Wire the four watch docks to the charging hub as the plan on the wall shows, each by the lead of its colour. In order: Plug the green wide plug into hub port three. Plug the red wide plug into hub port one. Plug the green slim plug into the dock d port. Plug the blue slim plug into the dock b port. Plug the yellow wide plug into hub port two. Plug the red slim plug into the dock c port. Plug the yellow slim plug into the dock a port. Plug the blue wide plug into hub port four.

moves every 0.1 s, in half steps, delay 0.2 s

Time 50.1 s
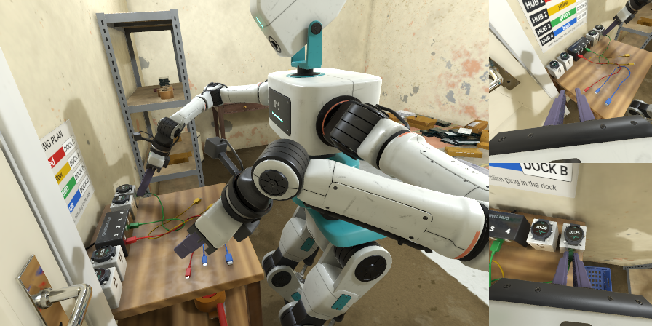C524 R396619459448584486474500597011e465549533 L466585348437571532546500589025e578556304

R505500503
hold
hold
R504500501500500500510
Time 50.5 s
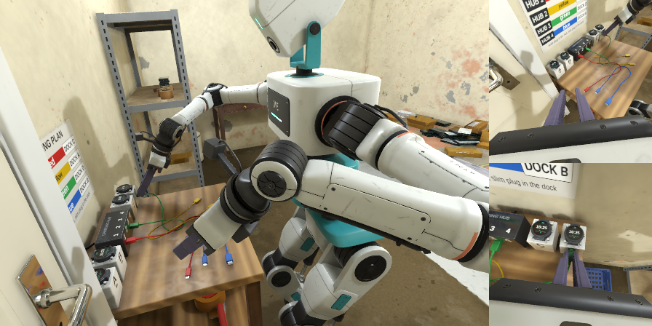C524 R396619459446583485474500597011e465549535 L466586348437571533546500589025e578556304

R504500501500500500508
hold
hold
R502494501
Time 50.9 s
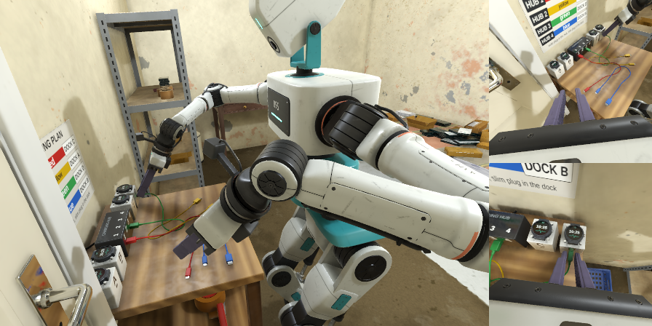C524 R396619459446583485474501597021e466549535 L466586348437571533546500589025e578556304

R505484503
R513474496500496500500
R523464487501492502500
R535466471501482502506
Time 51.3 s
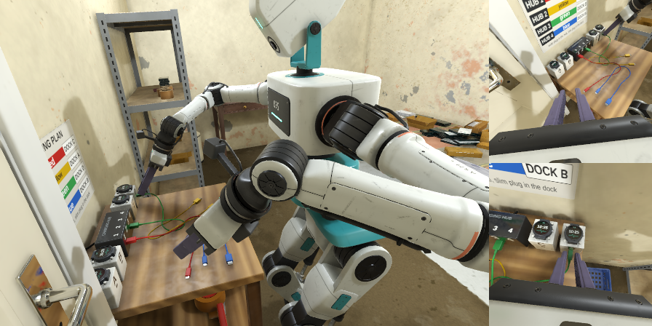C524 R399615458446583484472500596019e466548536 L466586348437571533546500589025e578556304

R549478452499472502500
R554490441497466505500e501492502
R554500436497464505500
R556502436497464505500
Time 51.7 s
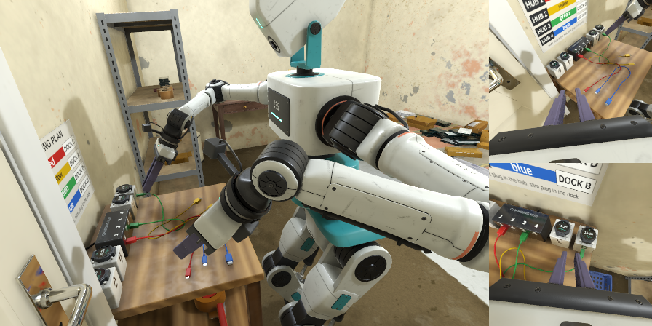C524 R409610447448581472452500588019e467546537 L466586348437571533546500589025e578556304

R556504436495464506500
R554504436495462504500
R555502438495462504500
R555502438495464504500e493498490
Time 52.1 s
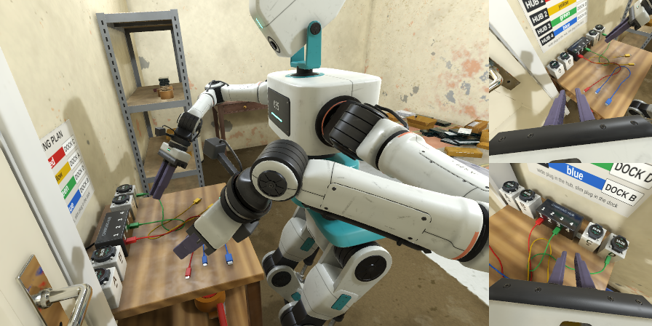C524 R420611435454578458432500573025e466547536 L466586348437571533546500589025e578556304

R555502438495464504500
R555502438495464504500
R555504438494464502500
R555504438494464502500
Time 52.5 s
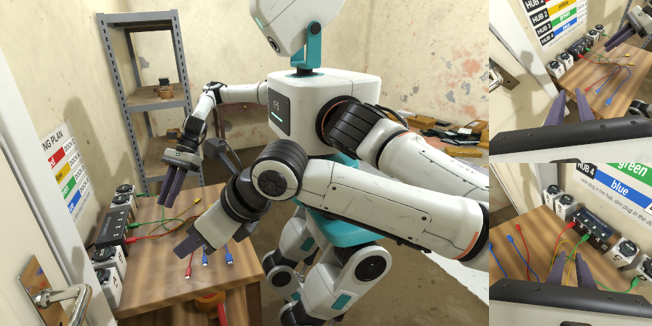C524 R432612421466575444414499551025e464548532 L466586348437571532546500589025e578556304

R555502438494464502500
R555502440494464502500e484494467
R555502440494464502500
R553502439494464500500
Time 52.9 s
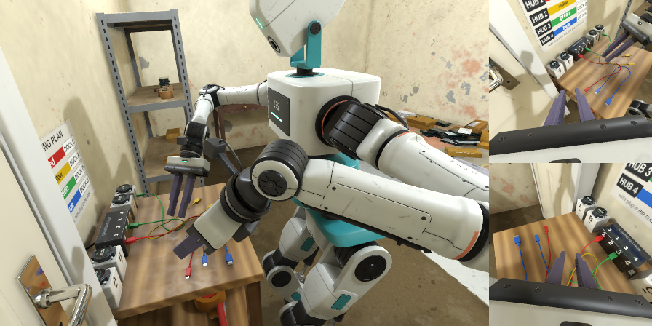C524 R445612407482572433403500525025e461549525 L466586348437571532546500589025e578556303

R554502441494464500500
R556506442494464500500
R555508440494464500500
R546512449494468500500e491518455
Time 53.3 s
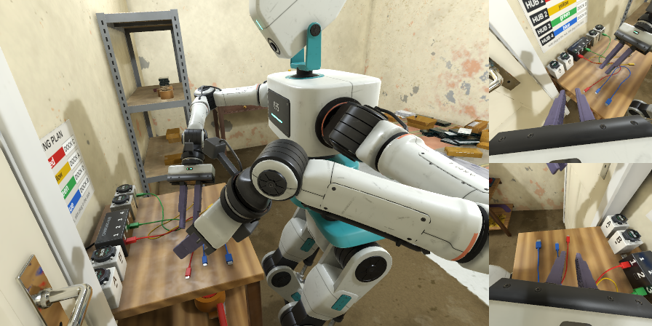C524 R457613393502569428400500498025e457550515 L466585348437571532546500589025e577557303

R532520466496478499500e496524466
R518520482498488501500
R507514494
R500508500
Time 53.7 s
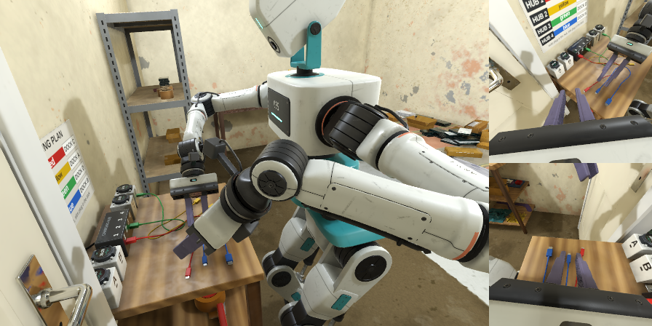C524 R464617385515567427402500480025e456554507 L466586348437571532546500589025e578556304

hold
hold
hold
R500514494
R500528487
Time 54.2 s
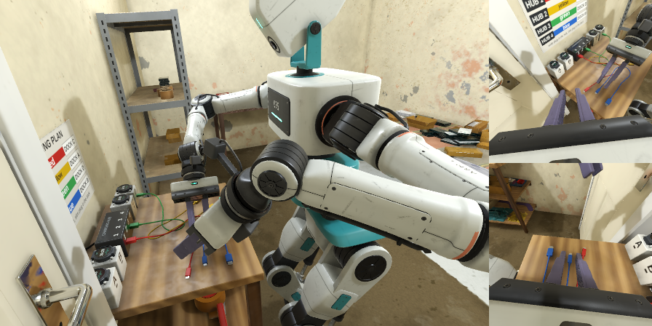C524 R464618385515567427402500480025e456555507 L466586348437571533546500589025e578556304

R500534487
R499532490500498500500
R500526494
R501514498
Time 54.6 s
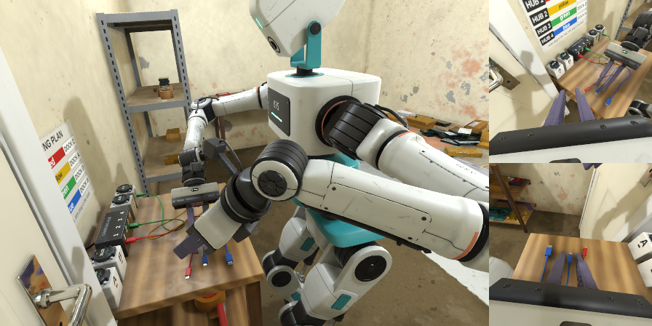C524 R464624383515567427402500480025e456560504 L466586348437571532546500589025e578556304

R500508500
hold
R498500501500500500475
hold
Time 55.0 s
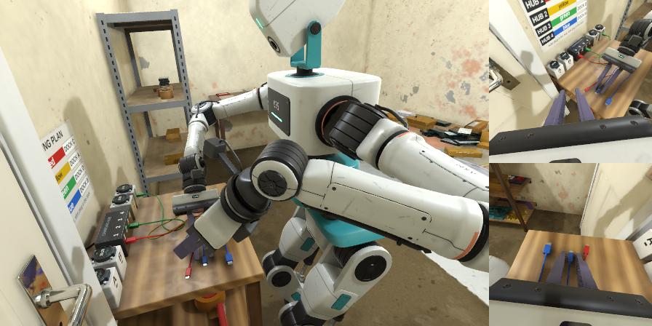C524 R464627382516567427402500479025e457561503 L466586348437571532546500589025e578556304

hold
hold
hold
hold
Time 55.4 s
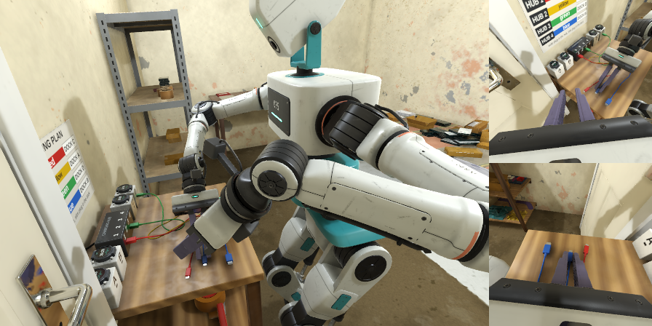C524 R464627382516567427402500479011e457561503 L466586348437571533546500589025e578556304

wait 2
R502486499
R500470500500502500500
R494454500500506500500
R489446499500512500500
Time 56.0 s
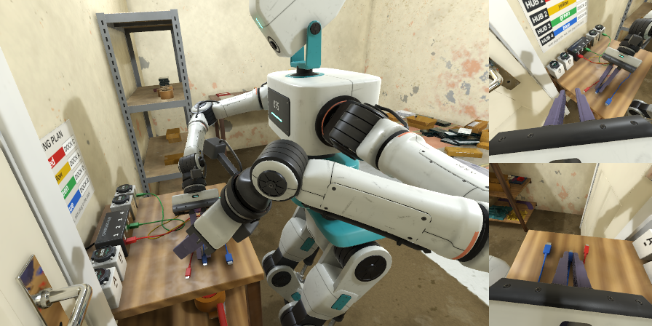C524 R464623382515567427402500480011e456559504 L466586348437571533546500589025e578556304

R479456498500524500500
R472474498500532500500
R470490496500536500500
R468498497500538500500
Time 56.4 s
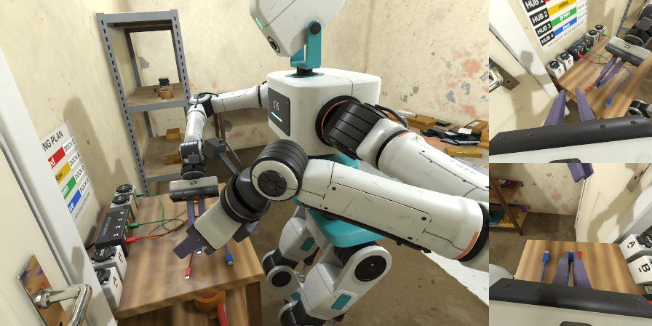C524 R461615382505567426400500493011e455551505 L466586348437571533546500589025e578556304

R468500497499538498500
R468500497500538500500
R468500497498536501500
R468498497498536501500e504528478
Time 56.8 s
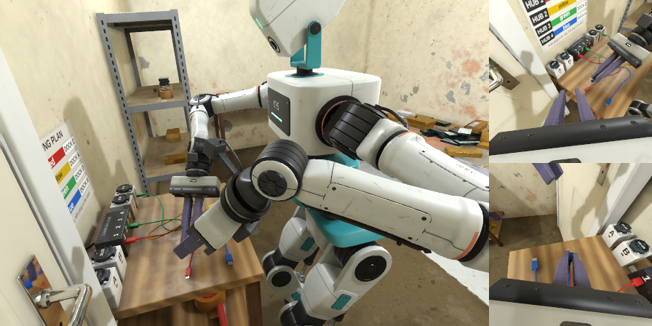C524 R454614381485567428402500521011e456558503 L466586348437571533546500589025e578556304

R468500497500538500500e502520470
R468500497500538500500
R468502499500536500500
R468500499501536502500
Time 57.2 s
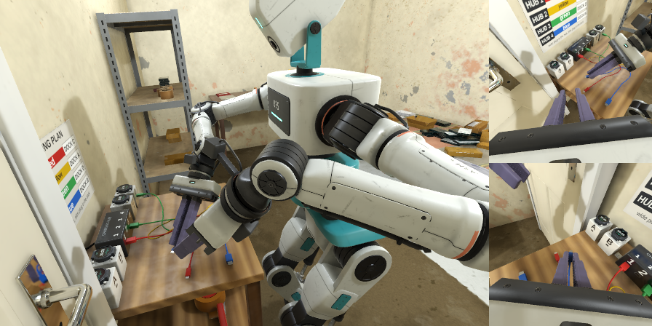C524 R447614381465567434412500548011e457563498 L466586348437571532546500589025e578556304

R470500498501536502500
R470500498500538500500
R471502500500538500500
R469502501500536500500
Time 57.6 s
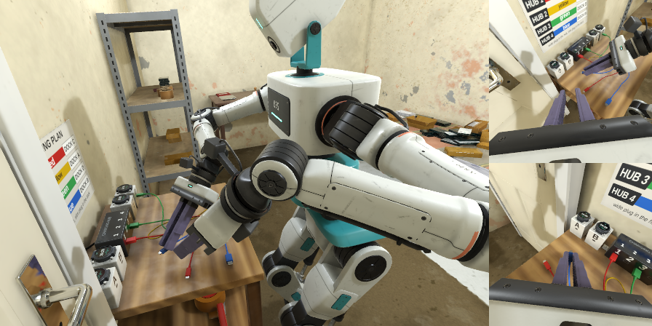C524 R439614380446567449432500573011e458567488 L466586348437571532546500589025e578556304

R468500499500536500500e507490446
R470500498500536500500e504470443
R468502499502536501500e505460440
R464508498502534499500e510472443
